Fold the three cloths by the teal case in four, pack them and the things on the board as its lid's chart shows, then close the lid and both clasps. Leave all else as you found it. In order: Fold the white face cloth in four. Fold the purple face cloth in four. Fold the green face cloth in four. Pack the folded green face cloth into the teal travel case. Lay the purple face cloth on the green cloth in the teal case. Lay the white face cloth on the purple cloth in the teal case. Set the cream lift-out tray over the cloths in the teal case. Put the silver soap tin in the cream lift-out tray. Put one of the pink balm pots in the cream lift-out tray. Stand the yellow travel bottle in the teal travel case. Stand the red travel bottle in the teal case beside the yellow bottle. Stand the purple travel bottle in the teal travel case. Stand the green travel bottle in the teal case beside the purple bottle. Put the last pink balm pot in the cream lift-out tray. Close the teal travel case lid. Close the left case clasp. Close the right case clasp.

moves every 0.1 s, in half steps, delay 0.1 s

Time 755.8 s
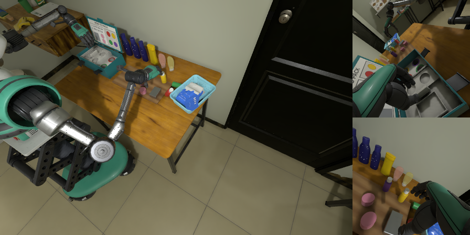C560 R453670411495596527550479584085t515496624i521597625m504597625r488597622l473594607e413658305 L333669500507600495423508563021t515471625i521435625m504435625r487434622l472432609e262627457

L437462510503480503500
L437472510500478500500
L434478511497476497500
L433480510497474497500
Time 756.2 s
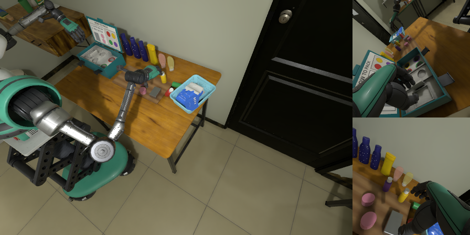C560 R453670411495596527550479584085t515496624i521597625m504597625r488597622l473594607e413658305 L318661503506600498413506549021t515471625i521435625m504435626r487434622l472432609e244623455

L428484511498474495500
L428486511496474494500
L428492511496474494500
L427494513498474495500
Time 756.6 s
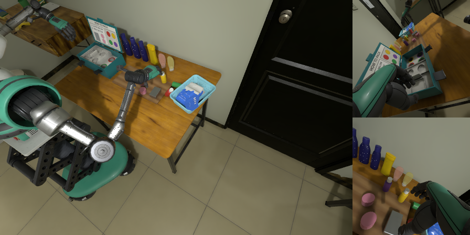C560 R453670411495596527550479584085t515496624i521597625m504597625r488597622l473594607e413658305 L305658505509599497406510534021t515471625i521435625m504435626r487434622l472432609e234623451

L427498513498472495500e441488466
L429498513499472493500
L429502513499470493500
L431504514500472496500
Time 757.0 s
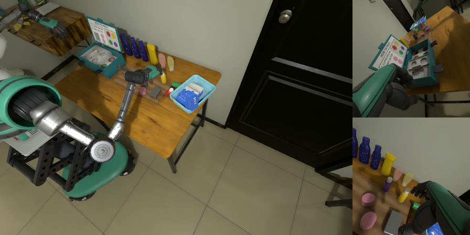C560 R453670411495596527550479584085t515496624i521597625m504597625r488597622l473594607e413658305 L291658508515599498402515514021t515471625i521435625m504435625r487434622l472432609e222621444

L444506513500478496500
L461504510500484496500
L479502504501490498500
hold
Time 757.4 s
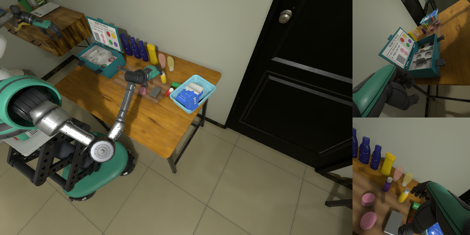C560 R453670411495596527550479584085t515496624i521597625m504597625r488597622l473594607e413658305 L280659511518598500402518499021t515471625i521435625m504435626r487434622l472432609e214620438

hold
L500500500
hold
Rt500499500i501501500m500501500r500498500 L500500500
Rt500497500i501504500m501503500r500481498l499497501
Rt500494499i502505500m502506500r501455483l503467500
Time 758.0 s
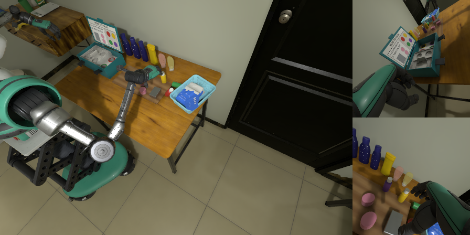C560 R453670411495596527550479584087t515496624i521598625m504597625r488596622l473594607e413658305 L280659511518598500402518498021t515471625i521435625m504435626r487434622l472432609e213620438

Rt501493499i502507499m502508500r502448458l506447480
Rm501507500r502465449l505453456
Rm501504500r501488464l501480455
Rt500499500l500499473
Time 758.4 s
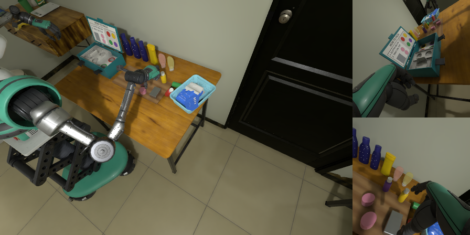C560 R453670411495596527550479584096t515488623i523605624m506605625r489541582l479540588e413658305 L280659511518598500402518498021t515471625i521435625m504435625r487434622l472432609e213620438

Rr500500495l501501493
R500500500t500502501i500494501m500497500l501500497
R500508500499500502500t500506501i500492501m500495500
R499518502496498505500t500506501m500495500
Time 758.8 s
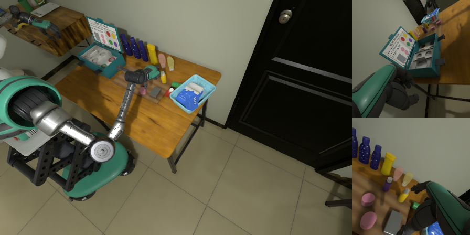C560 R453670411495596527550479584096t515488623i523604625m506606625r490540566l479538562e413658305 L280659511518598500402518498021t515471625i521435625m504435626r487434622l472432609e213620438

R499532502493496510500t500505500m500495500
R499540502491496511500t500504501i500498500m500498500
R499544502491496511500t500510502i500496501m500495501r500501499l500501498
R499544502491496511500t500501500i500501500m500498500r500501500l500500499
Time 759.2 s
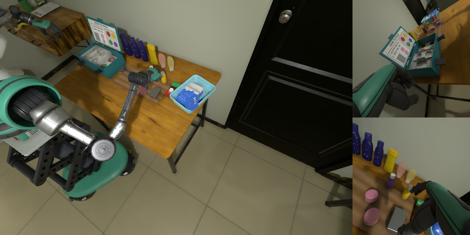C560 R452676411489597522549486586088t515495624i523597625m506600625r490540566l479539560e414658306 L280659511518598500402518498021t515471625i521435625m504435625r487434622l472432609e213620438

R501544503492494514500i500502500r500500501
R502544501492496514500
R502546501493496510500
R500546500494496508500
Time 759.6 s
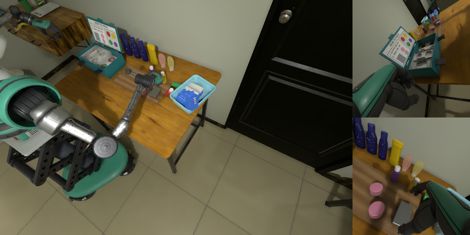C560 R452685411479597516547496588086t515497624i523597626m506598625r490540566l478539559e415658308 L280659511518598500402518498021t515471625i521435625m504435626r487434622l472432609e213620438

R500544500496498505500
R500542500
R500536500
R500526500
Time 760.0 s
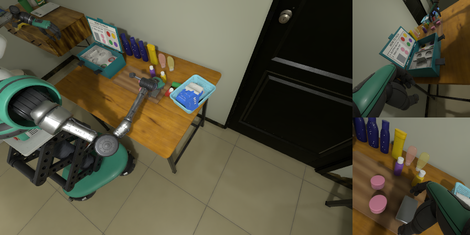C560 R452695411475596512546500589086t515496624i523598626m506598625r490540566l478539559e414660310 L280659511518598500402518498021t515471625i521435625m504435625r487434622l472432609e213620438

R500514500
hold
hold
hold
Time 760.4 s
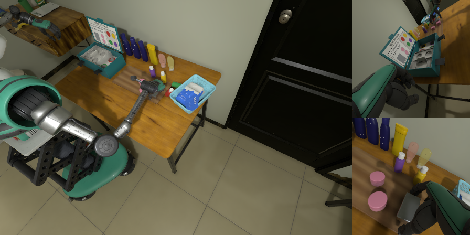C560 R452698411475596512546500589086t515496624i523598626m506598625r490540566l478539559e413661310 L280659511518598500402518498021t515471625i521435625m504435626r487434622l472432609e213620438

hold
Rt500504500i500498500m500497500
Rt500506500i500496500m500495500
Ri500496500m500495500
Rt499506500i500496500m500495500
Rt499506500i500496500m500495500
Ri500496500m500495500
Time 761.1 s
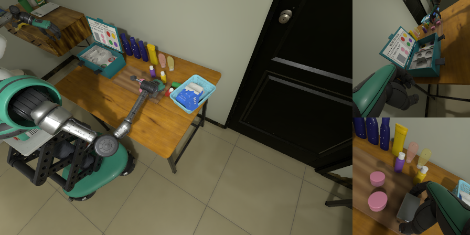C560 R452698411475596512546500589075t515503624i523593626m506592625r490540566l478539559e413661310 L280659511518598500402518498021t515471625i521435625m504435626r487434622l472432609e213620438

Rt500501500i500496500m500499500
Rt500503500i500499500m500499500
Rt501509500i500498500m500496500r500500498l501501499
Rt501515500i500495501m500493500r500500497l501501497
Rt501516500i500494501
Rt500516499i500492500m500491499r500500497l501500497
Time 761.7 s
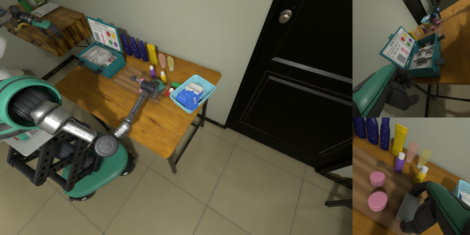C560 R452698411475596512546500589069t515507624i524590626m506590625r490540564l479540557e413661310 L280659511518598500402518498021t515471625i521435625m504435626r487434622l472432609e213620438

Rr500500497
Rl500500498
Rr500500497l500500498
hold
Rt501516499r500501497l500501498
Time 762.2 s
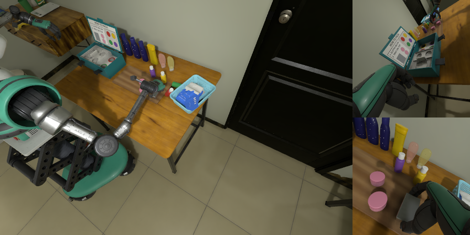C560 R452698411475596512546500589068t515507624i524590625m506590625r490540559l479540554e413661310 L280659511518598500402518498021t515471625i521435625m504435626r487434622l472432609e213620438

hold
hold
Rr500501498l500501498
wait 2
R500482500r500502499
R497464501
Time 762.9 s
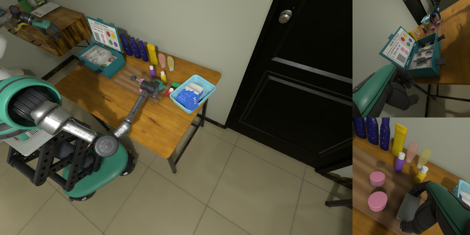C560 R452698411475596512546500589068t515507624i524590625m506590625r490541556l478541551e413661310 L280659511518598500402518498021t515471625i521435625m504435626r487434622l472432609e213620438

R497446503
R494440504
R489440506
R480448511
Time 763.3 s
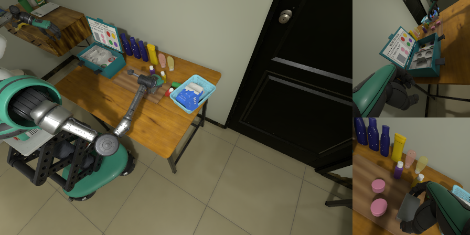C560 R451687412476596513546500589068t515507624i524590625m506590625r490543556l478541551e416658310 L280659511518598500402518498021t515471625i521435625m504435626r487434622l472432609e213620438

R468454519502502501500
R456458527
R447460534
R441462538500502500500
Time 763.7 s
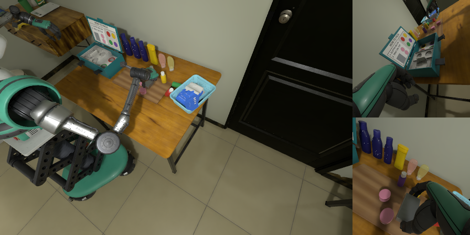C560 R444678417476596513547500588068t515507624i524590625m506590625r490543556l478541551e418657312 L280659511518598500402518498021t515471625i521435625m504435626r487434622l472432609e213620438

R437468541
R434474542
R437478541
R440484540500502500500
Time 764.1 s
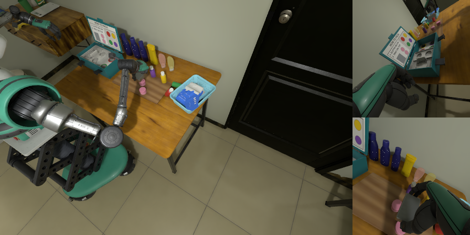C560 R431672425476596513548500588068t515507624i524590625m506590625r490543556l478541551e420657318 L280659511518598500402518498021t515471625i521435625m504435625r487434622l472432609e213620438

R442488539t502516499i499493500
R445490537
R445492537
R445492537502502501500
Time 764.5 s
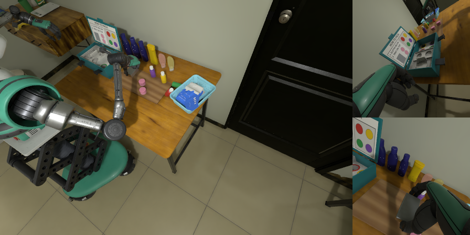C560 R419670433476596513548500587068t516507624i523590625m506590625r490543556l478541551e420659326 L280659511518598500402518498021t515471625i521435625m504435626r487434622l472432609e213620438

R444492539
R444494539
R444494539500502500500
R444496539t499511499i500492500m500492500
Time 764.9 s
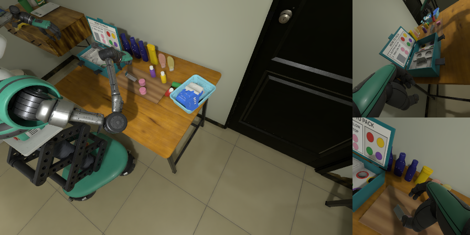C560 R407669441476596514549499587048t517520624i523583625m506582624r490543556l478541551e418661337 L280659511518598500402518498021t515471625i521435625m504435626r487434622l472432609e213620438

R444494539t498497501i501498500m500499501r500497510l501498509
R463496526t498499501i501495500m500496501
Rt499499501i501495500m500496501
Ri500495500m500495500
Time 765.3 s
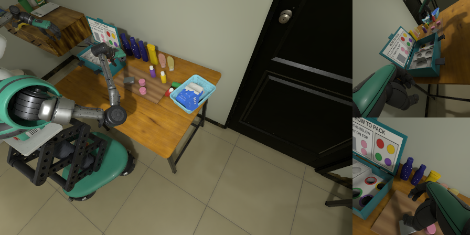C560 R398668448476596514550499587040t515522624i524577625m506577625r490540565l479539559e414663347 L280659511518598500402518498021t515471625i521435625m504435626r487434622l472432609e213620438

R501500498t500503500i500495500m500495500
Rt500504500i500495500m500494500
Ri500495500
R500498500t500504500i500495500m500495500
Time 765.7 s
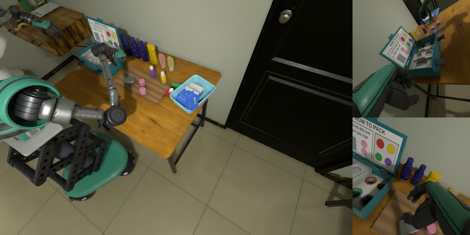C560 R398668448476596514550499587030t515526624i524571625m506571626r490540566l479539560e414663347 L280659511518598500402518498021t515471625i521435625m504435626r487434622l472432609e213620438

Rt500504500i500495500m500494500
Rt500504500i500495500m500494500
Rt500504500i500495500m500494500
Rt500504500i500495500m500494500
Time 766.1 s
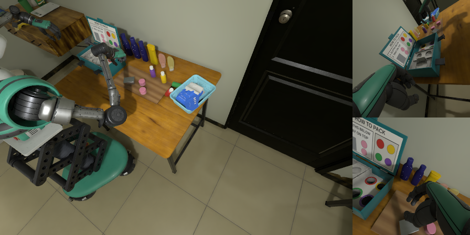C560 R398668448476596514550499587019t515530624i524565626m506564626r490540566l479539560e414663347 L280659511518598500402518498021t515471625i521435625m504435625r487434622l472432609e213620438

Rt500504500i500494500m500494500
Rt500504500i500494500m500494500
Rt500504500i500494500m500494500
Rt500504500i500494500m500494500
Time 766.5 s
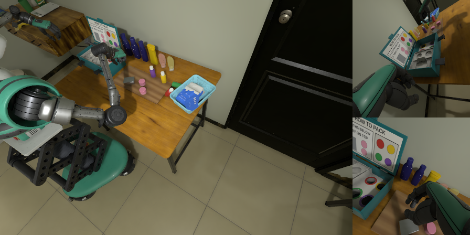C560 R398668448476596514550499587006t515535624i524557626m506555626r490540566l479539560e414663347 L280659511518598500402518498021t515471625i521435625m504435626r487434622l472432609e213620438

Rt500505500i500494500m500495500
Rt500499500i500501500m500505500
R501500498500504500500t500492500i500510500m500512500
R502502496500510500500t500486500i500514500m500516499
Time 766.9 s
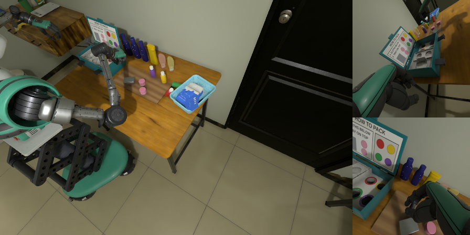C560 R398668448476596514550499587002t515538624i524554626m506555626r490540566l479539560e414663347 L280659511518598500402518498021t515471625i521435625m504435625r487434622l472432609e213620438

R504504495500516500500t500483500i499515500m500518500
R505506493500518500500t500482500i500518500m500518500
R506508492500520500500t500481500i500520500m500518500
R506510492500522500500t500481500i500520500m500517500
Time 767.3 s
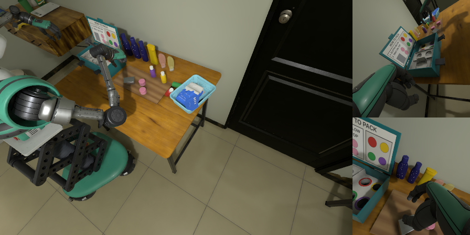C560 R399669447478596517560499580044t515518625i524575626m506577626r490540566l479539560e414664346 L280659511518598500402518498021t515471625i521435625m504435625r487434622l472432609e213620438

R506510492500524500500t500482500i500518500m500517500
R505510493500522500500m500512500
R505512493500522500500i500506499
R506514492498522499500
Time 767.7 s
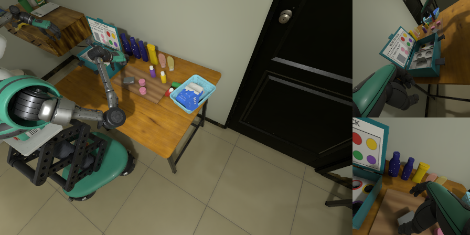C560 R400671446481596521572499570084t515497625i524596626m506596626r490540566l479539560e412666346 L280659511518598500402518498021t515471625i521435625m504435626r487434622l472432609e213620438

R506514492500522500500
R505514493500522500500
R505514493500522500500
R505516493497522501500
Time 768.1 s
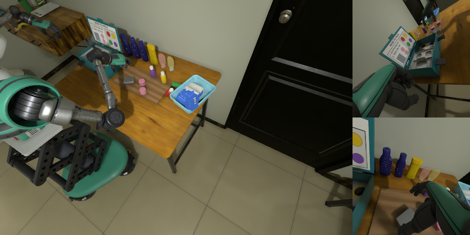C560 R402674444485596524583499555086t515497625i524597625m506597626r490540566l479539560e410668346 L280659511518598500402518498021t515471625i521435625m504435625r487434622l472432609e213620438

R505516493499522502500
R505518493500522500500
R506518492501522498500
R505520493500522500500
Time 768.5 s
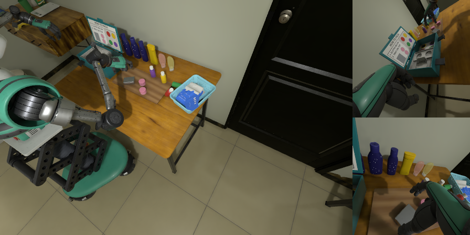C560 R403678443489596525591500541086t515497625i524597625m506597626r490540566l479539560e407670346 L280659511518598500402518498021t515471625i521435625m504435625r487434622l472432609e213620438

R505520493500522500500
R505522493500522500500
R505524493500522500500e492506503
R505528493500522500500e491506505
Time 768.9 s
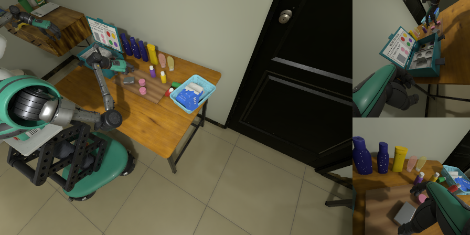C560 R404682442492596527596500528086t515497625i524597625m506597626r490540566l479539560e405672346 L280659511518598500402518498021t515471625i521435625m504435626r487434622l472432609e213620438

R504528495500522500500e488508503
R504526495500522500500
R502522494500518500500
R502518494500514500500
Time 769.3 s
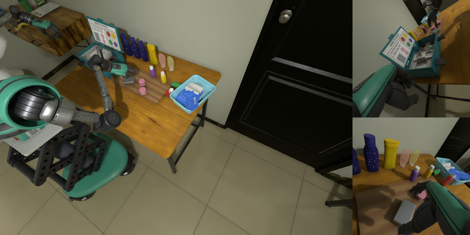C560 R405688440497596528599500511086t515497625i524597625m506597626r490540566l479539560e402674347 L280659511518598500402518498021t515471625i521435625m504435626r487434622l472432609e213620438

hold
hold
R500500500
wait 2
R500504500
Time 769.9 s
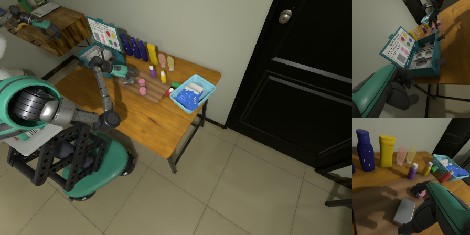C560 R406690440498596528600500508086t515497625i524597625m506597626r490540566l479539560e401674347 L280659511518598500402518498021t515471625i521435625m504435626r487434622l472432609e213620438

R500512500
R500522500498502499500
R500528500
R500530500
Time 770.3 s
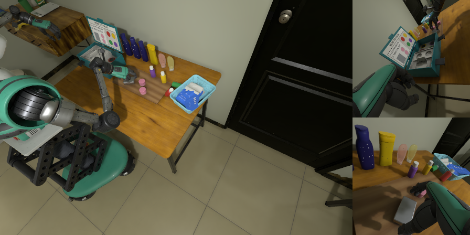C560 R406693440498596527600500507086t515497625i524597625m506597626r490540566l479539560e401675347 L280659511518598500402518498021t515471625i521435625m504435626r487434622l472432609e213620438

R500530500
R498526499
R498520499
R500510500
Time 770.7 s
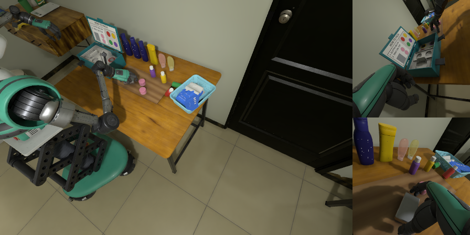C560 R405699440498596527600500507086t515497625i524597625m506597626r490540566l479539560e400676345 L280659511518598500402518498021t515471625i521435625m504435626r487434622l472432609e213620438

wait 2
Rt500501500i500497500m500498500
Rt500504500i500494500m500495500
Ri500494500
Rt500503500i500494500m500495500
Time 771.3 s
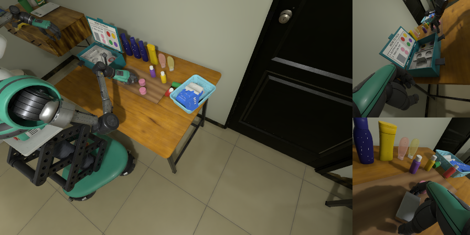C560 R405700440498596527600500507079t515499625i524593625m506594626r490540566l479539560e399676345 L280659511518598500402518498021t515471625i521435625m504435625r487434622l472432609e213620438

Rt500503500i500494500m500495500
Rt500503500i500494500m500495500
Rt500503500i500494500m500495500
Rt500498500i500499500m500495500
